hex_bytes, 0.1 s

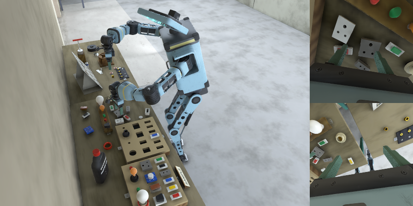R -378 991 1727, -1 100 0, -11 0 99, 110. L -293 1185 1385, 0 100 0, -57 0 82, 72. Base. Camera 1258, -1 63 78, 100 2 0

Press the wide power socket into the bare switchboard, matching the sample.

8008008008008008000007E584B8517F68037EE592800800800
